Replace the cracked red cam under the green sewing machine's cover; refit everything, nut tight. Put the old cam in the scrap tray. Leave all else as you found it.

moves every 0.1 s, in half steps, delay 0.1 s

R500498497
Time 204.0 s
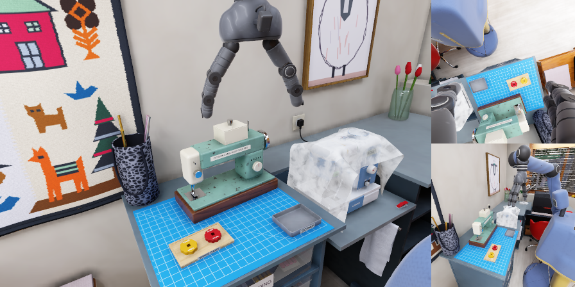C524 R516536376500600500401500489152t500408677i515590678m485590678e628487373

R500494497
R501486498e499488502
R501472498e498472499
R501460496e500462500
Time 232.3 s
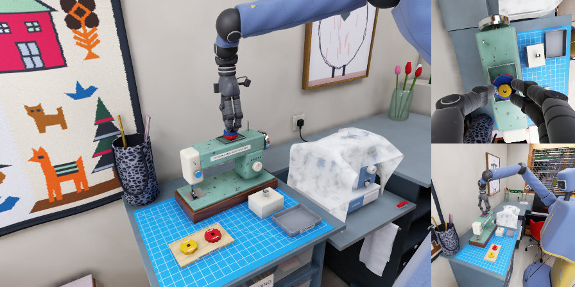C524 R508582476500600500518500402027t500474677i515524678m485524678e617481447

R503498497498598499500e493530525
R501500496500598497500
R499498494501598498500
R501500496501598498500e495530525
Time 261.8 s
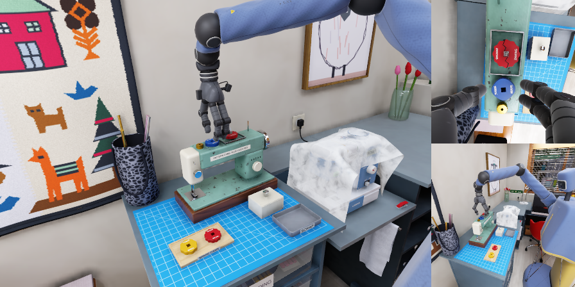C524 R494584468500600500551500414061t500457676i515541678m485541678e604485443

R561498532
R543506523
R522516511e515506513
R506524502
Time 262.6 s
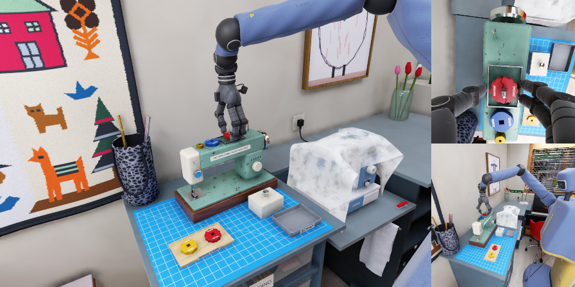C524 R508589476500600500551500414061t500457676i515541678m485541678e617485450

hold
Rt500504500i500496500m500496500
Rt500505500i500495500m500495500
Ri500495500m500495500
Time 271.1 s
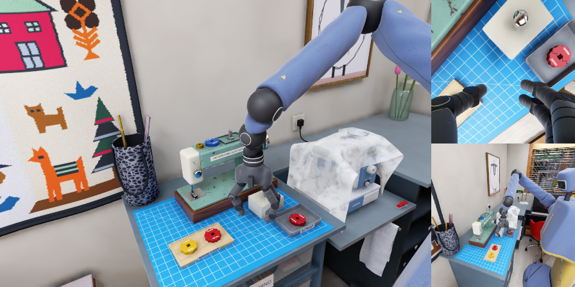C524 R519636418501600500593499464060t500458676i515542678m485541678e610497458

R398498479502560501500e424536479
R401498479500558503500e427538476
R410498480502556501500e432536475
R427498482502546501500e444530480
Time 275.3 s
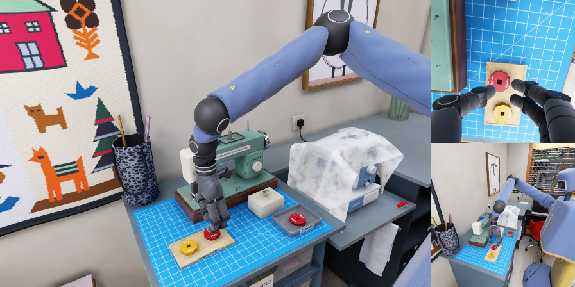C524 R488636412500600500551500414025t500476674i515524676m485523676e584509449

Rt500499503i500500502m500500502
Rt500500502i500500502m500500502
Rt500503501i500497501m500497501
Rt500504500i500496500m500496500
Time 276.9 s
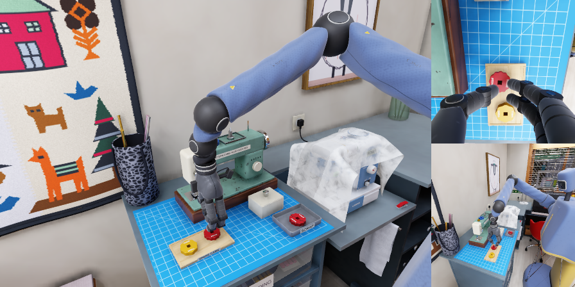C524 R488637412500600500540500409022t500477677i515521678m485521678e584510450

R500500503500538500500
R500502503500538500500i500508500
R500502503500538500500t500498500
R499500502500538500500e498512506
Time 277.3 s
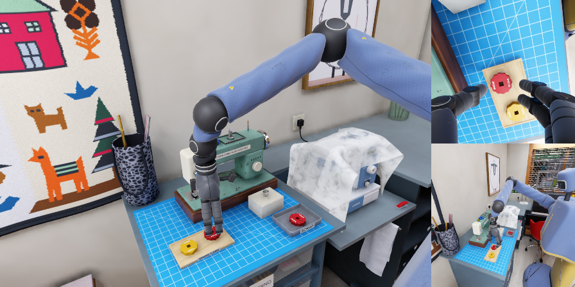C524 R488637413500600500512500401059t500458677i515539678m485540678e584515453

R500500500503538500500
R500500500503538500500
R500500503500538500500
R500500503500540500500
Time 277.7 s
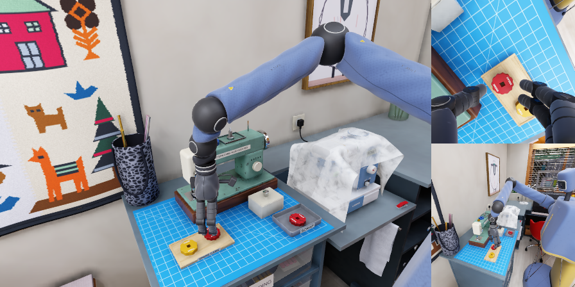C524 R488638413500600500482500402060t500458677i515540678m485540678e584517454

R502500501500532500500
hold
R500498497500502500500
hold
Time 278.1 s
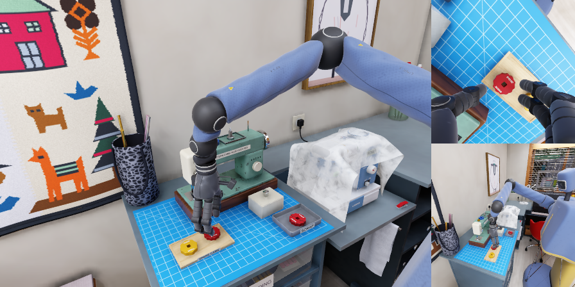C524 R488638414500600500464500407060t500458677i515540678m485540678e584520456

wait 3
R501498498
hold
hold
R498514499
R498528499
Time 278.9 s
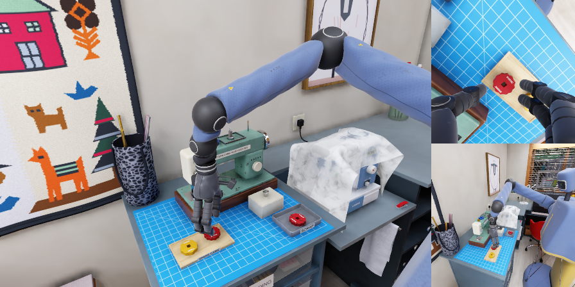C524 R488638414500600500465500406060t500458677i515540678m485540678e584520456

R498532499
R500526497
R501522496
R501518498
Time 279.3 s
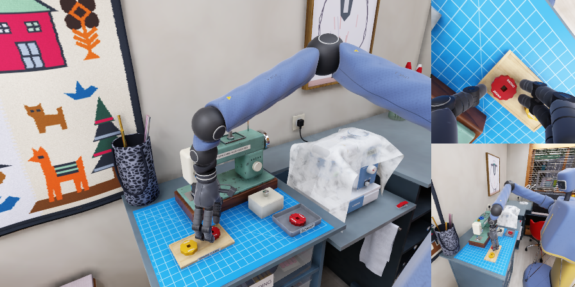C524 R487645414500600500465500406060t500458677i515540678m485540678e582525457

R500510500
hold
hold
Rt500505500i500495500m500495500
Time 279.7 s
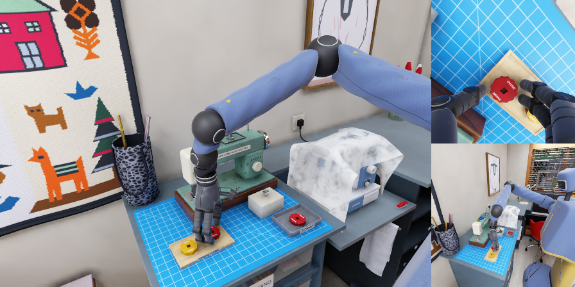C524 R487647414500600501465501406059t500459676i515540678m485540678e581526457

hold
Ri500495500m500495500
R500504497t500505500i500495500m500495500
Ri500495500m500495500
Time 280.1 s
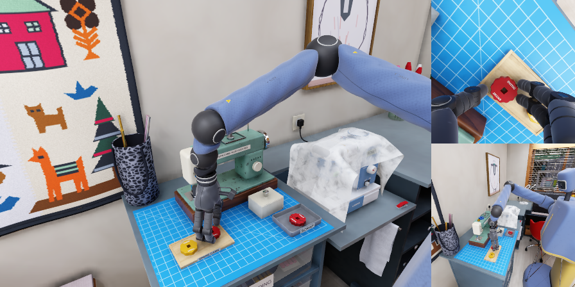C524 R488647414500600501464501407052t500460676i515535678m485536678e581526457

Ri500495500m500495500
Rt500505500i500495500m500495500
Ri500499500m500495500
Rt500501500i500499500m500499500
Rt500505499i500496499m500497499
Rt500510498i500492498m500494498
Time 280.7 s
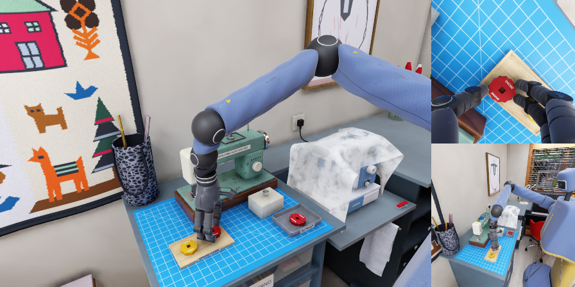C524 R488647414500600501465501407047t500461677i515531678m485530679e581526457

Rt500513497i500490497m500491497
R500496497m500492498
R500484497m500492498e507492501
R500468497e510482498
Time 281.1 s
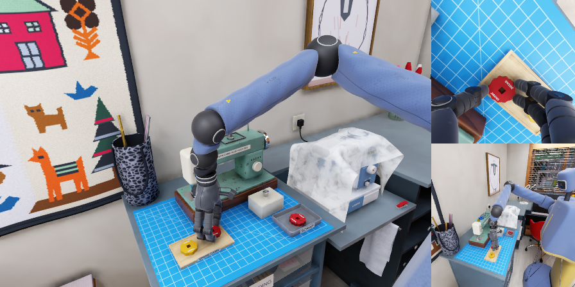C524 R487647414500600501465501406044t500462676i515529678m485529678e581526457

R501456498e510478498
R503458497e510480498
R500466497
R500476497
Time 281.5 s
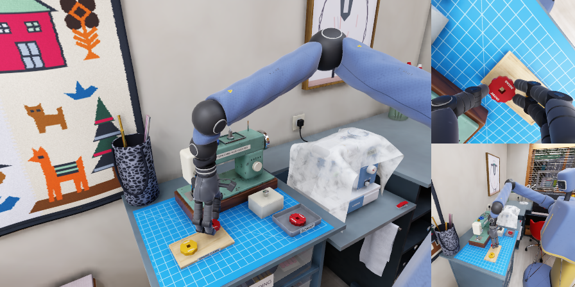C524 R488639414500600500465500406044t500462676i515529678m485529678e584520456

hold
hold
hold
R500480497
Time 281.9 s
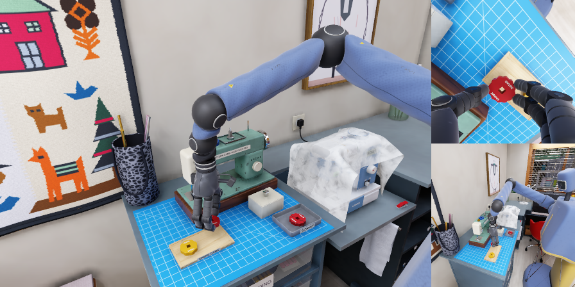C524 R488636414500600500465500406044t500462676i515529678m485529678e584519456

R500456497
R500428500500498500500
R502408501e520448482
R504396508500498500500e525440479
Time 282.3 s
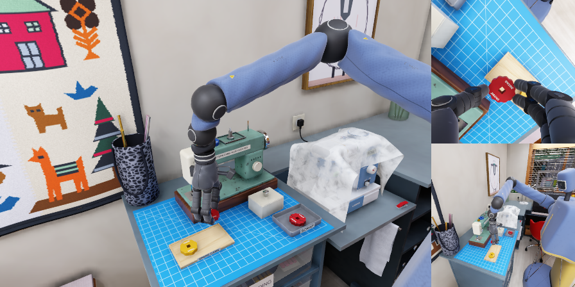C524 R487627414500600500465500406044t500462676i515529678m485529678e586514454

R507394514500496500500e528442479
R509396523e531446481
R511402534500498500500e534436474
R516410547501496498500e544410453
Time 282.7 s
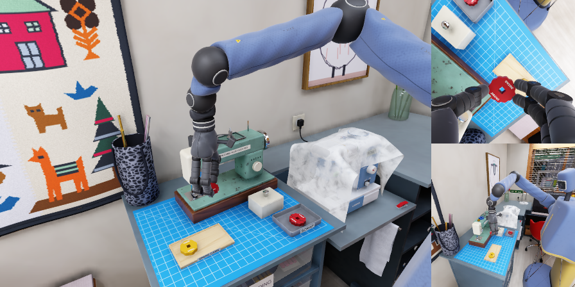C524 R489604418499600500467500406044t500462676i515529678m485529678e594500450

R520416558e547410448
R525424570500498500500e545440470
R528438582500498500500e542456480
R530454592500496500500e538460479
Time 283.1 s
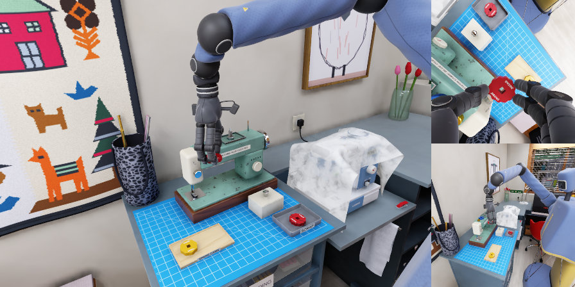C524 R493586431500600500469500405044t500462676i515529678m485529678e604483441

R532466593e532472490
R534478595500498500500e526490506
R534486598501498498500
R531492595503496500500
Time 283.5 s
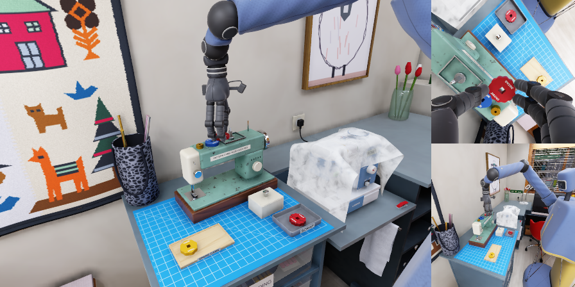C524 R501578452500600499472499404044t500462676i515529678m485529678e613476439

R528496585
R522498565
R514498543
R506500518501498498500
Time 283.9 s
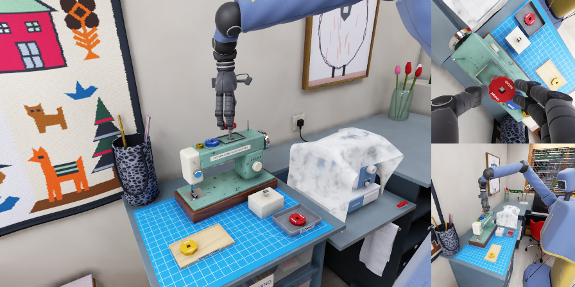C524 R507577472500600499473499404044t500462676i515529678m485529678e617477442

hold
R498498496
hold
hold
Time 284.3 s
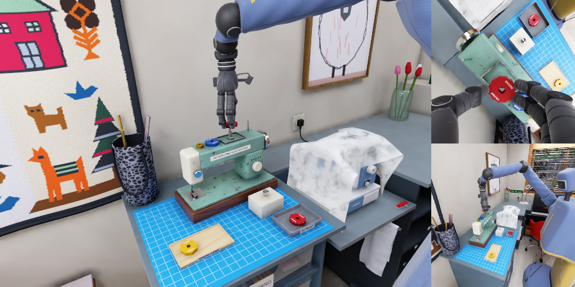C524 R508578475500600500474500403044t500462676i515529678m485529678e617477443

hold
hold
R497498495
hold
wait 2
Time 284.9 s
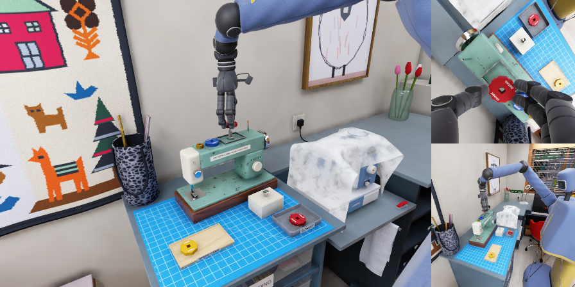C524 R508578475500600500474500403044t500462676i515529678m485529678e617477442

R500506497
R500518497
R498524499
R498522499
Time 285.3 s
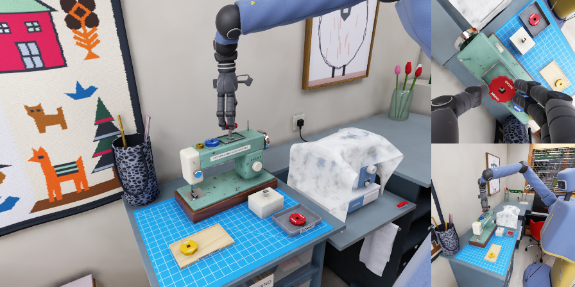C524 R508580475500600500474500403044t500462676i515529678m485529678e617478444

R500522497
R501522496e498512512
R500522497e498510509
R500518497
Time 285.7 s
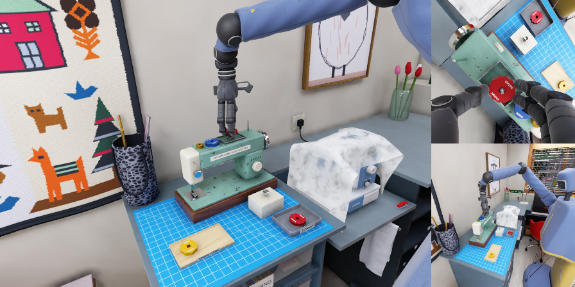C524 R508585475500600500474500403044t500462676i515529678m485529678e617481446

R500510497
hold
hold
Rt500509499i500494499m500494499
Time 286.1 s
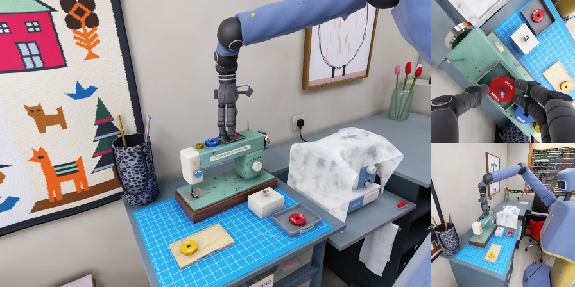C524 R508588475500600500474500403044t500462676i515530678m485529678e617481447

Rt500503500i500498500m500498500
Rt500499500i500501500m500501500
Rt500498500i500502500m500502500
Rt500497500i500503500m500503500
Rt500497500i500503500m500503500
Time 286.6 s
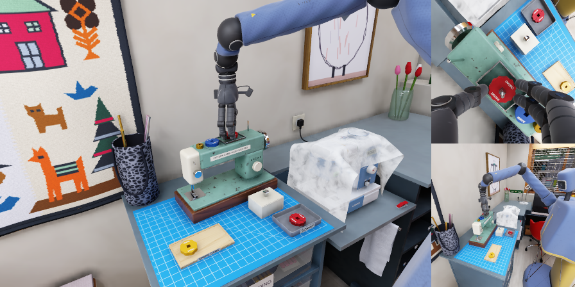C524 R508588475500600500474500403049t500460676i515532678m485531678e617482447

R498498496
Rt500499500i500505500m500505500
R498494496t500502500
R500482497m500504500
R500472497502498501500t500499500i500504500m500505500
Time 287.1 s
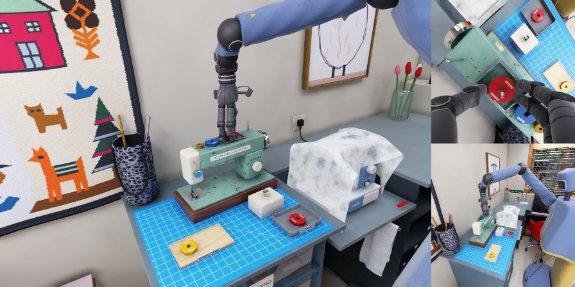C524 R508588475500600500474500403055t500459676i515537678m485536678e617482447

R497474495502490501500
R489482491500476500500i500503500
R471488482500452500500
R452492471500432500500
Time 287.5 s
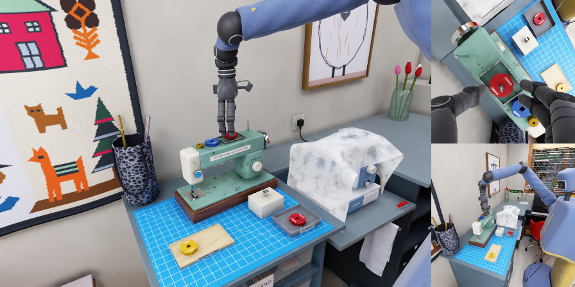C524 R507583474500600500483500401060t500458676i515540678m485541678e616479444

R443496466501418498500e439486445
R441498465500414500500e439488442
R452496471502430501500
R467498481500450503500
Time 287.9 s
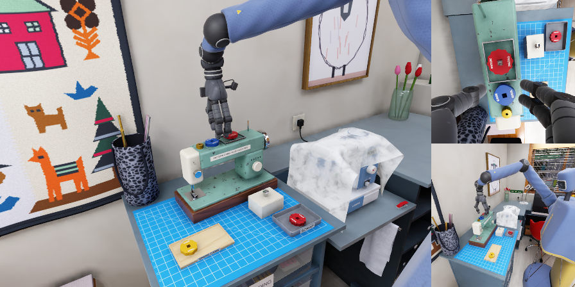C524 R495583468501600500542499409060t500458676i515541678m485541678e604475432

R483496489500474503500
R495496496502492501500
hold
hold
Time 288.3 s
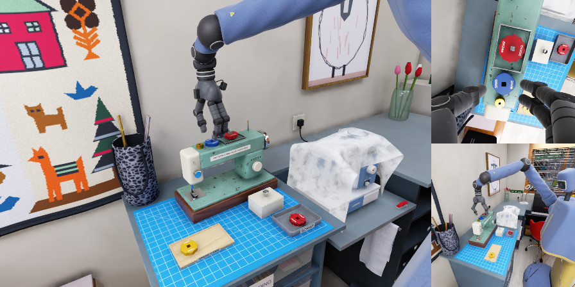C524 R491583466500600500562500422060t500458676i515541678m485541678e601475428

R500510497500500500500
R501524498500498500500
R501526498
R500520497
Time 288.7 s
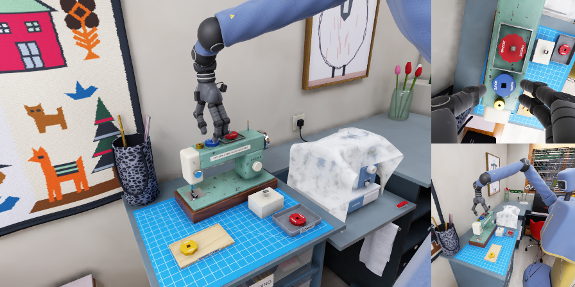C524 R491585466500600500563500422060t500458676i515541678m485541678e601476429

R501518496
R501516496
R500510497
hold
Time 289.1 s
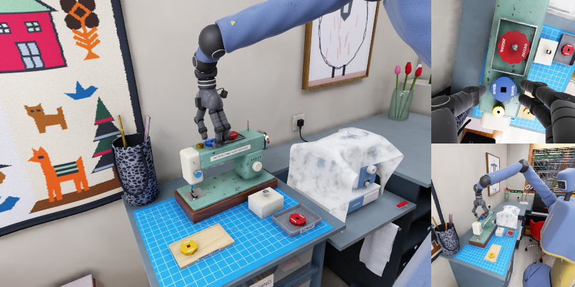C524 R491590465500600500563500422060t500458676i515541678m485541678e600477432

R500498497500500500500
hold
Rt500504500i500496500m500496500
Rt500505500i500495500m500495500
Rm500495500
Rt500505500i500495500m500495500
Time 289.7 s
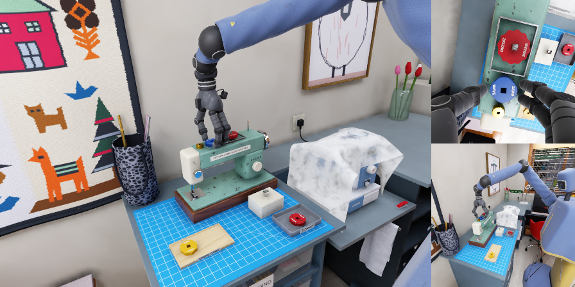C524 R491590465500600500563500422056t500460676i515539678m485539678e600478432

Rt500504500i500495500m500495500
Rt500504500i500495500m500495500
Rt500499500i500499500m500495500
Rt500504499i500497499m500498499
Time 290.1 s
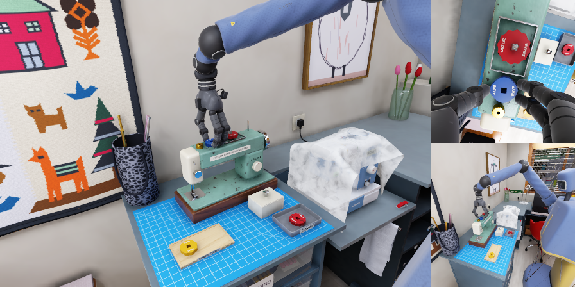C524 R491590465500600500563500422047t500464677i515534678m485533678e600478432

Rt500509498i500494499m500495499
Rt500514497i500492498m500493498
R500496497t500512497i500492498m500492498
R500484497t500512497i500490498m500491498
R501470498
R506458499500504500500
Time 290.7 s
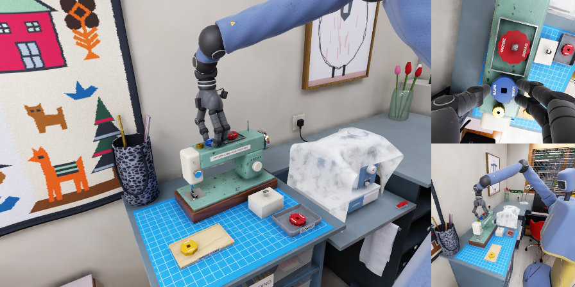C524 R491589466500600500563500422045t500466676i515534678m485533678e601477431

R512454505500508500500
R530458517500510500500
R548466527500512500500
R557478531500512500500
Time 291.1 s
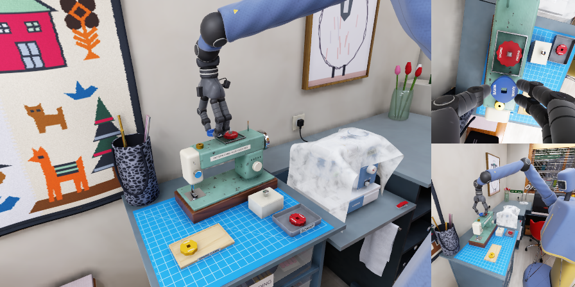C524 R494580468500600500559500419045t500466676i515534678m485533678e605473430

R557488531500510500500
R543494523498508499500e528494510
R528498513500506497500e513496503
R510498503501504498500
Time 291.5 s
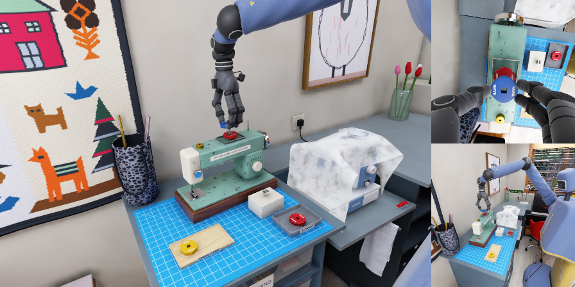C524 R506578475499600500552500415045t500466676i515534678m485533678e615471433

hold
R500498497
hold
hold
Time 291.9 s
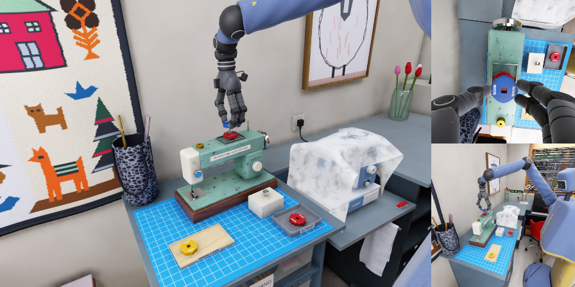C524 R508578476500600500551500414045t500466676i515534678m485533678e616470433

hold
R500508497
R500518497500498500500
R498522499
R497522497
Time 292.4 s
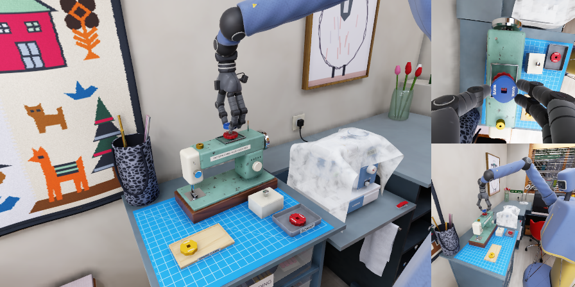C524 R508580476500600500551500414045t500466676i515534678m485533678e616471434

R498522496
R498518496
R500510497
hold
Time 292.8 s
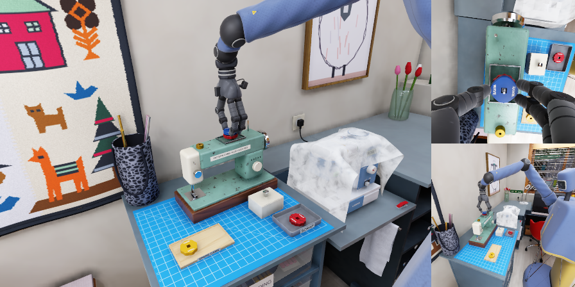C524 R508585476500600500551500414045t500466676i515534678m485533678e615473437

hold
Rt500509498i500493499m500493499
Rt500503500i500498500m500498500
Rt500499500i500501500m500501500
Rt500498500i500502500m500502500
Rt500497500i500503500m500503500
Rt500497500i500503500m500504500
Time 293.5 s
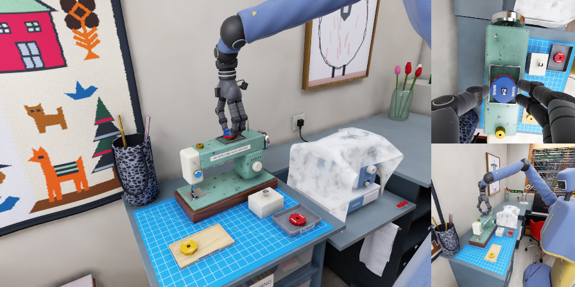C524 R508585476500600500551500414049t500464677i515536678m485535678e616473437

hold
R498496496t500498500
R498494496
R498482496t500499500
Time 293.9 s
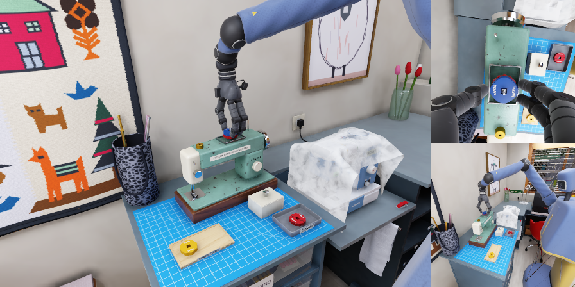C524 R508585476500600500551500414054t500461677i515538678m485538678e616473437

R498468496t500504500i500496500m500496500
R495466493t500511500i500489500m500488500
R488474490t500503499i500497499m500497499
R468482479t500502500i500498500m500498500
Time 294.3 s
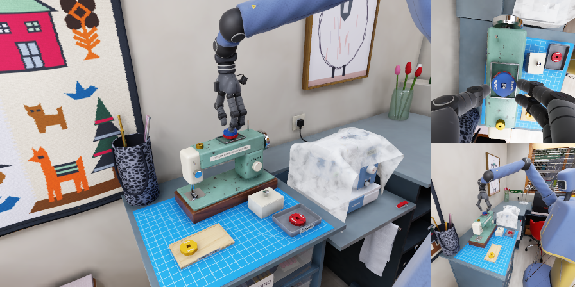C524 R507580475500600500551500414042t500467677i515532678m485532678e615472435

R446488468t500501500i500499500m500499500
R427494456t500507499i500495499m500494499
R418498448t500502500i500497500m500497500
R420506450i500499500m500499500
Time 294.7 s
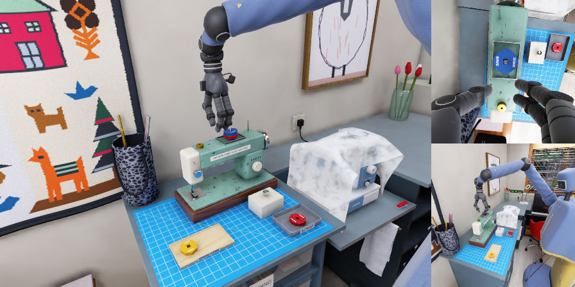C524 R494578468500600500552500414037t500470676i515530678m485529678e606473430

R430512456500502500500t500504500i500497500m500497500e435526475
R453518469t500502500i500498500m500498500
R476520483t500502500
R492512494t500506498i500494499m500494499
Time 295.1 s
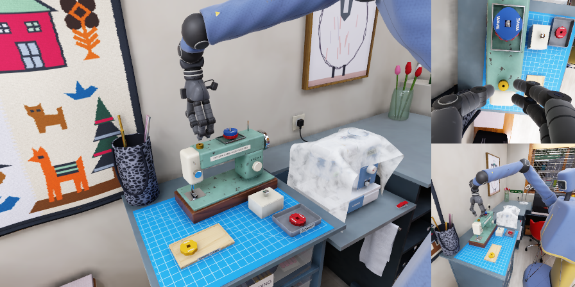C524 R481581460501600500551499414032t500472676i515527678m485527678e592478424

Rt500501500i500499500m500499500
Rt500505499i500496499m500496499
Rt500497502i500502501m500502501
Rt500497501
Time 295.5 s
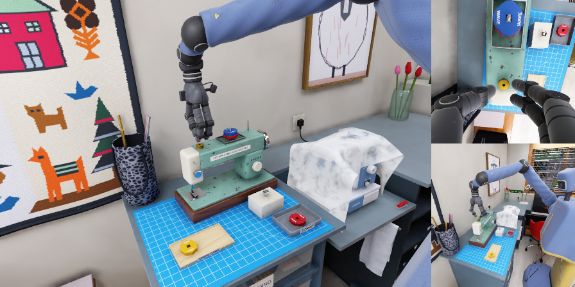C524 R480583460500600500551500414026t500476675i515524677m485524677e592479425

hold
R501500498
Rm500501500
hold
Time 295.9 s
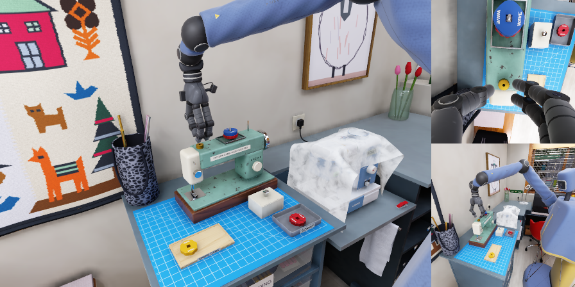C524 R480583460500600500551500414031t500472676i515526678m485526678e592479425

hold
R500508497
R500520497
R500524497
R500522497
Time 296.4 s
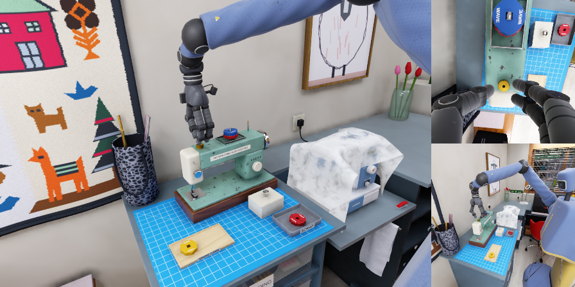C524 R480585460500600500551500414031t500472676i515526678m485526678e592480427

R501518498
R503516497
hold
R500502497
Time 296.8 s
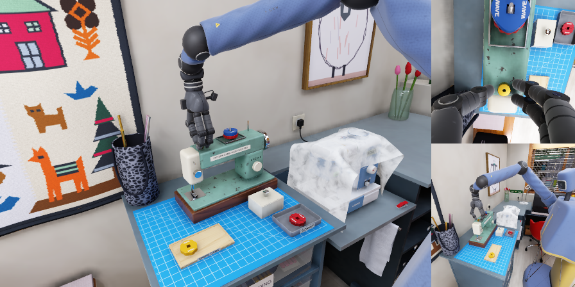C524 R480590460500600500551500414031t500472676i515526678m485526678e591482429

hold
hold
Rt500503500i500496500m500496500
Rt500504500i500495500m500495500
Rt500504500i500495500m500495500
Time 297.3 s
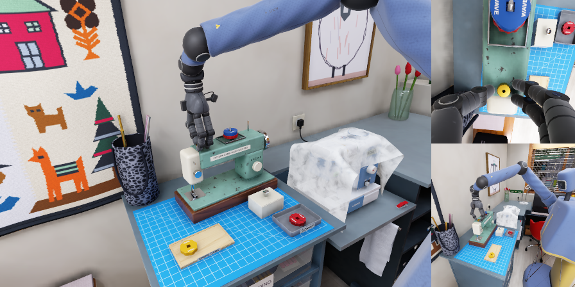C524 R480590460500600500551500414029t500474676i515525678m485525678e591482429

Rt500504500i500495500m500495500
Rt500504500i500495500m500495500
Rt500504500i500495500m500495500
Rt500504500i500495500m500495500
